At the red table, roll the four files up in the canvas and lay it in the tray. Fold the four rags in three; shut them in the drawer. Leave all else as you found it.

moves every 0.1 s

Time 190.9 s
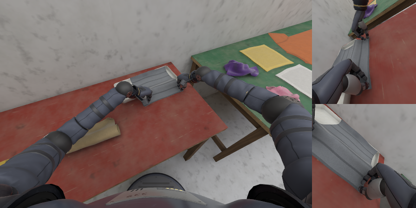C555 R539648385499600502450498587000t515538624i516557625m506544574r490540566l479539560e596582300 L486648357502600503436503423000t514462625i516442626m506457574r490460566l479461560e412610284 E500554

R507504485t500497501 L507505484t502502500
R507504486t500496501 L507505484t502502500
R507504485 L507505484
R508504485500500500500 L507506484t501502500i500500499
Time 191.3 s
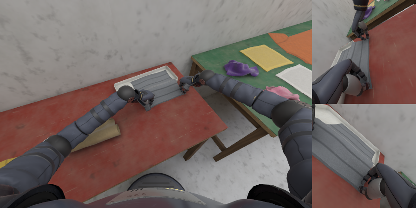C555 R542648379499600502450497587000t515538624i516557625m506544574r490540566l479539560e602582296 L489648351502600503436504423000t516463624i516443626m506457574r490460566l479461560e412612281 E500554

R508504485t500495501 L507505484
R508504485 L507505484i500499499
R507504485t500495501 L507505484t500502501
R508504485t500495501 L507505484
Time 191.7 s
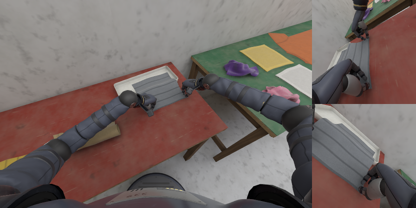C555 R544648373499600503450497587000t515537624i516557625m506544574r490540566l479539560e607582292 L492648345502600503436503423000t515463624i516443625m506457574r490460566l479461560e412614278 E500554

R507504486t500495501 L506505485t501500500i500501500
R506504489t500495501 L505505487t501495498i501506498m500500498r500500498l500500498
R504504492 L504505491t501492497i501509497m500500497r500500497l501500497
R502504496 L502504496t501494498m500500497
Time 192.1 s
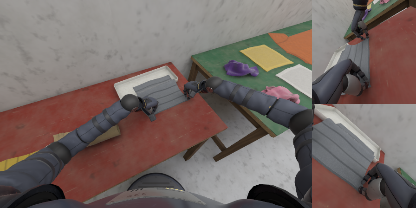C555 R546648368499600503450497587000t515536624i516557625m506544574r490540566l479539560e611582288 L494649340502600503436503423000t515458622i517447624m506456572r490460564l479461557e412616276 E500554

Lt501495498i501506498m500500497r500500497l501499497
Lm500500497r500500497
Lt501496499m500500497l500500498
Lt501497499m500500497r500500497l500500498
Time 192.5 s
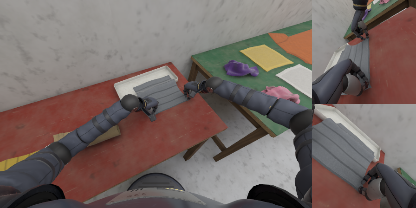C555 R546648368499600502450497587000t515536624i516557625m506544574r490540566l479539560e611582288 L494649340502600502436503423000t516458622i517447624m506456568r490460561l479460555e412616276 E500554

R503504497t499496501 L501503496i501504499m500500497l500500498
R505503492 L503504492t500497499m500500497r500499497l500499498
R507503486 L505504487i500503499m500500497l500499498
R508503482 L507504481t500498500m500500497r500499498
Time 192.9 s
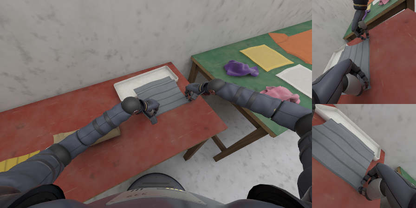C555 R548648364499600502450497587000t515536625i516557625m506544574r490540566l479539560e613582286 L496649336502600503436503423000t515459622i517447624m506456565r490459558l479459552e413617275 E500554

R510503480 L508504478t500499500i500502499m500499498r499499499l500499499
R510503479 L509505478i500501500r499498499
R510503479 L509505478t501500500m500500501r500499500l500500501
R510503479 L509505477i500501500m500500502r500500501
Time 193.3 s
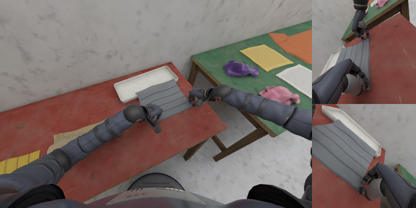C555 R552648355499600503450497587000t515535625i516557625m506544574r490540566l479539560e619581279 L499648327502600503436504423000t515459623i516446624m506456564r490458557l478459552e414619271 E500554

R510503479t499497500 L510505477t500501500i500501500m500501503r500501502l501501502
R510503479 L509505477t500502500i500499500m500500503r500501503l501501502
R510503479 L509505477t500502501m500501503r500500503l501501503
R510503479 L509505477m500500503r500500503
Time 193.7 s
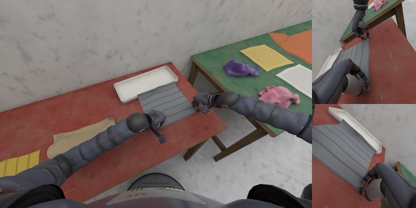C555 R556648346499600503450497587000t515535624i516557625m506544574r490540566l479539560e624579272 L503648318502600503436504423000t515460623i516446624m506456568r490459561l479460555e416622267 E500554

R510503479t500503499i500496499m500500499r500500499l500500499 L509504477t500499500i500501500
R510503479t501508498i501492497m500500497r500500497l501500497 L509504477t501498499i501503499m500499500r500500499
R510503479t501510497i501490496 L509505477t501499500m500500499l500500499
R509502479m500500497r500500497l501501497 L509504478i500501500
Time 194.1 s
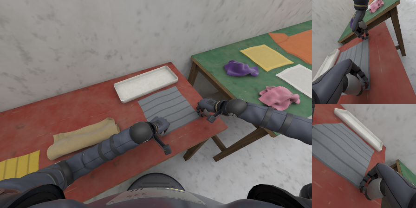C555 R560649337499600502450497587000t516541622i517552624m506544572r490540564l479539557e629576264 L507648309502600503436504423000t515459623i517447624m506456568r490459561l479460555e418625263 E500554

R509502480i501495498m500500497r500500497l501500497 L509504478i500501500
R509502480t501504499m500500497r500500497l500500498 L509504479m500500499
R507502484i501496499m500500497r500500497l500500498 L507504482t500501500i500501500
R505502489t500503499m500500497r500500497l500500498 L505504486i500500501m500500501
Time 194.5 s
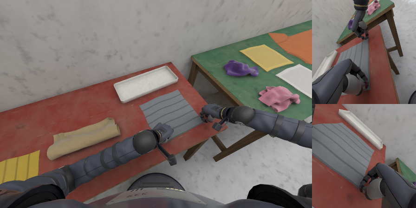C555 R563649329499600503450497587000t516542622i517553624m506544568r490540560l479539554e632572258 L510648301502600503436503423000t515460623i516446625m506456567r490459560l479460555e421627259 E500554

R503502494m500500497l500501498 L503504492t500502501r500500501l500500501
Rt500501500i500497499m500500497r500501497l500501498 Li500499500m500500502r500500502
Ri500498499m500500497r500501498 Lm500500502l501500502
Rt500500501i500499500m500500499r500502499l500501499 Lm500500502r500500502
Rt500498501i499500500m500500501r499501501l500500501 Lm500500502l501501502
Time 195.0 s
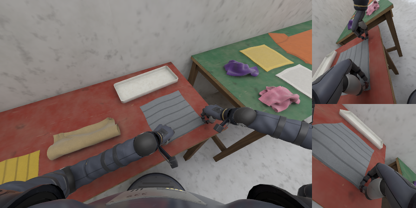C555 R564649328499600502450497587000t515542623i517553624m506544564r490541557l479541552e633572256 L511648300502600503436503423000t515460624i516446625m506456570r490459562l479460556e421627258 E500554

R500499500m500500502r499501502l500500502 L500501499r500501502
R500495500m500500503r500500503l501499503 L500497499m500500502
R500488501t500496501i500504501m500499509r500498508l501498507 L500489500l500500501
R499482500 L499482501t500503501i499497501m500500502r500500502l500500502
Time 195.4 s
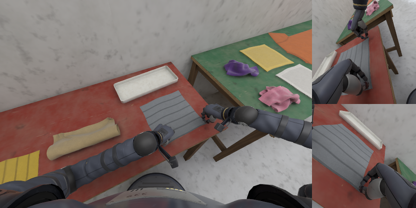C555 R564646328499600502450498587000t515539624i516554625m506544569r490541561l479540556e633570256 L511646300502600502436503423000t515461624i516445625m506456572r490460564l479461558e422627258 E500554

R497481499500501500500 L497481501500499500500m500500502
R497489499r500500501 L497489501
Lt500501500
hold
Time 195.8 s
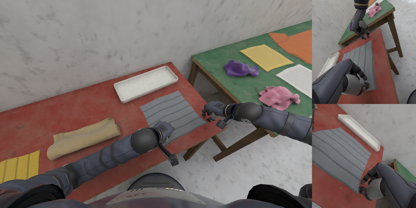C555 R563640327499600502451498587000t515537624i516558626m506543575r490540566l479539560e634568255 L510641300502600502437503423000t515463625i516442626m506456574r490460566l479461560e423627260 E500554

R500501500t500495500i499504500 L500501500t501503500i500497500
R497499500500501500500t500487500i499512500 L497499502500499500500t500512500i499489500
R493498500500502500500t500479500i499520500 L493498504500498500500t500519500i499481500
R489496501500503500500t500482500i499518500 L487496507500496500500t500519500i500482500
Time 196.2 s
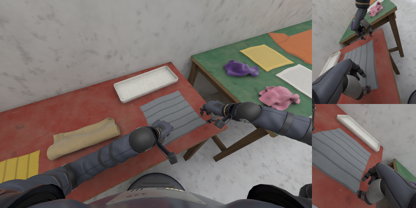C555 R561639328499600502453498588022t515521625i515573626m506543575r490540566l479539560e633569256 L508640301502600502438503421020t515477625i515429626m507456574r490460566l479461560e422627261 E500554

R485494501500504500500 L483494509500495500500i500488500
R480492501499505500500 L478492512499493500500
R477490501499507500500 L474490515499492500500
R473488502500508500500 L470488518499491501500
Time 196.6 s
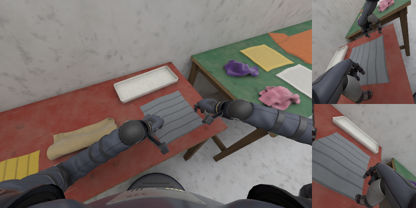C555 R552635328499600501461498592032t515514624i515580626m506543575r490540566l479539560e630573261 L498635307502600501447502415032t515486625i515421626m507456574r490460566l479461560e418625261 E500554

R470487502500508499500 L467487519500489501500
R469486502499509499500 L465487520500489501500
R470486501499509500500 L466486520499489500500
R472487501500508500500 L469487518499490500500
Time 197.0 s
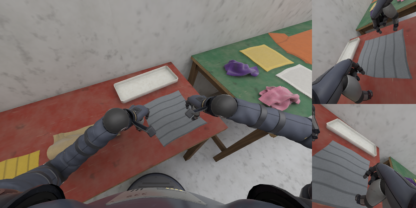C555 R539629329499600501474499596033t515514624i515580626m506543575r490540566l479539560e623581272 L483629316501600500462501407032t515486625i515421626m507456574r490460566l479461560e412622262 E500554

R475489502500507500500e478511526 L472489516500491501500
R479492501499505500500e480507523 L477491513500493501500
R484493501499504499500 L481493511499494501500
R488495500500504499500 L487495508500496500500
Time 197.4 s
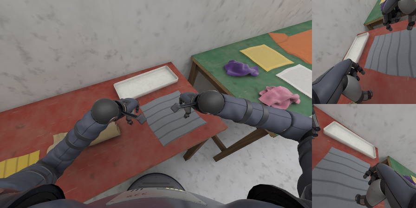C555 R531624329500600500481500598033t515514624i515580626m506543575r490540566l479539560e614585282 L473625321500600500472500404032t515486625i515421626m507456574r490460566l479461560e407620264 E500554

R492497500 L492497505500497500500
R496500500500501500500 L496500502
R499501500
hold
hold
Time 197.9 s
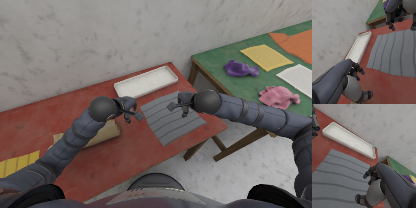C555 R529624329500600500483500599033t515514624i515580626m506543575r490540566l479539560e611586284 L472624322500600500474500404032t515486625i515421626m507456574r490460566l479461560e406619264 E500554

B500500504
B500500516
B500500534
B500500549
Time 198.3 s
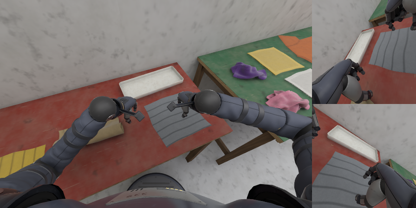C555 R529624329500600500483500599033t515514624i515580626m506543575r490540566l479539560e612586282 L472624322500600500474500404032t515486625i515421626m507456574r490460566l479461560e407619266 E500554

R498501500 L498501499 B500500560
R498501500 L498501499 B500500565
B500500565
B500500559
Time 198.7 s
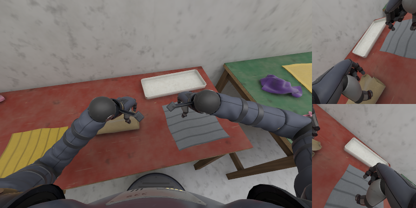C555 R529624329500600500483500599033t515514624i515580626m506543575r490540566l479539560e613587282 L472624322500600500474500404032t515486625i515421626m506456574r490460566l479461560e407619266 E500554

B500500549
B500500535
L501500500 B500500518
hold
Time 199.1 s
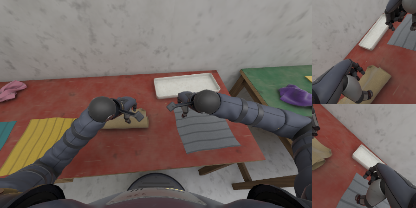C555 R529624329500600500483500599033t515514624i515580626m506543575r490540566l479539560e612587284 L472624322500600500474500404032t515486625i515421626m507456574r490460566l479461560e407619264 E500554

R502501500 L502501500
hold
L500501500
hold
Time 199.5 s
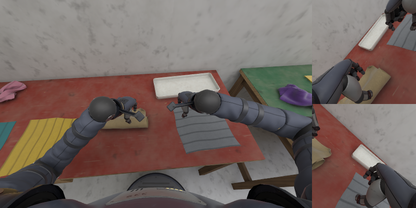C555 R529624329500600500483500599033t515514624i515580626m506543575r490540566l479539560e611586284 L472624322500600500474500404032t515486625i515421626m507456574r490460566l479461560e406619264 E500554

hold
hold
hold
Rt500497501i501504501m499500505
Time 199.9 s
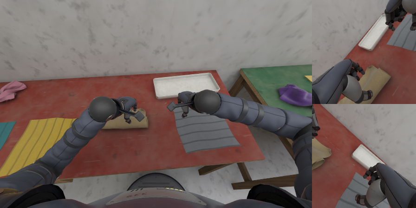C555 R529624329500600500483500599033t515514624i515580626m506543575r490540566l479539560e611586284 L472624322500600500474500404032t515486625i515421626m507456574r490460566l479461560e406619264 E500554

Rt500489501i504513501m499503522
Rt500480500i507521500m499525543
Rt500478498i506520498m500557543
Ri505513498m501559527
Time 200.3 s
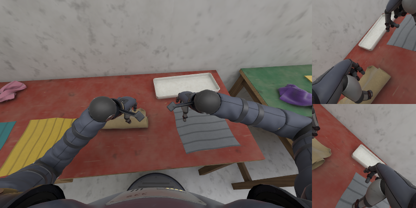C555 R529624329500600500483500599084t515492624i522603625m505580624r490540566l479539560e611586284 L472624322500600500474500404032t515486625i515421626m506456574r490460566l479461560e406619264 E500554

Rm502534507
Rm501515499
hold
Rm500504500
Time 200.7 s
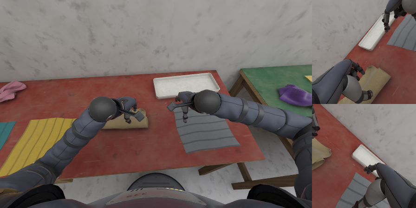C555 R529624329500600500483500599096t515488623i523606624m506606625r490540566l479539560e611586284 L472624322500600500474500404032t515486625i515421626m507456574r490460566l479461560e406619264 E500554

Lt500501500i500498500m500500501
Lt500506501i501492501m499500512
Lt500515501i504483501m498486535
Lt500522499i507478499m499463546
Lt500520497i506485498m501442536
